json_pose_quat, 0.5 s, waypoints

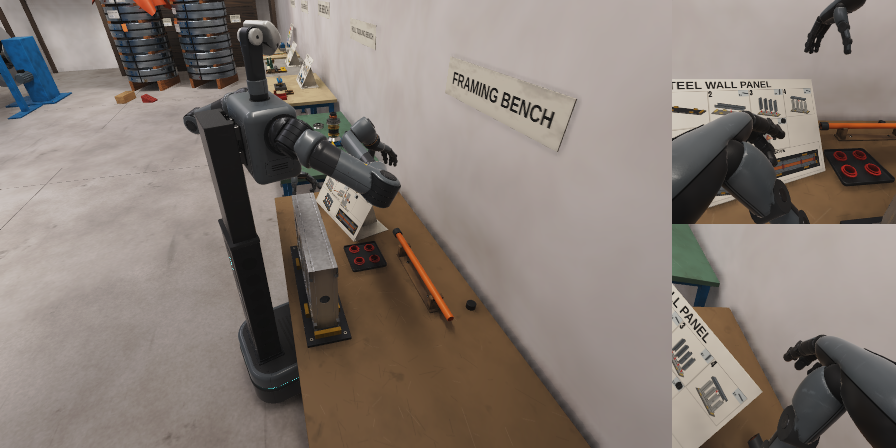R 481 -72 356, 1 -1 -100, 96 27 1, 96, tips 16 -18 119, 30 111 121, 6 112 122, -18 111 118. L 242 145 200, 8 -69 -72, -98 7 -17, 89, tips 17 17 121, 29 -108 122, 6 -70 114, -16 -79 118. Base. Camera -252 -1154 984, 36 74 -57, 89 -46 -3
{"right": {"position": [0.481, -0.072, 0.356], "rotation": [0.009, 0.606, 0.796, 0.001], "gripper": 0.096, "thumb": [0.016, -0.018, 0.119], "index": [0.030, 0.111, 0.121], "middle": [0.006, 0.112, 0.122], "ring": [-0.018, 0.111, 0.118]}, "left": {"position": [0.242, 0.145, 0.200], "rotation": [0.211, 0.611, -0.699, 0.306], "gripper": 0.089, "thumb": [0.017, 0.017, 0.121], "index": [0.029, -0.108, 0.122], "middle": [0.006, -0.070, 0.114], "ring": [-0.016, -0.079, 0.118]}, "base": [0.000, 0.000, 0.000]}

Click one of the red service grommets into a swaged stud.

{"right": {"position": [0.481, -0.072, 0.357], "thumb": [0.017, -0.018, 0.119], "index": [0.029, 0.111, 0.121], "ring": [-0.018, 0.112, 0.118]}, "left": {"position": [0.241, 0.146, 0.200], "rotation": [0.215, 0.609, -0.699, 0.309], "gripper": 0.071, "thumb": [0.017, 0.014, 0.121], "index": [0.030, -0.106, 0.123], "middle": [0.006, -0.044, 0.075], "ring": [-0.013, -0.040, 0.068]}, "base": [0.000, 0.000, -0.001]}
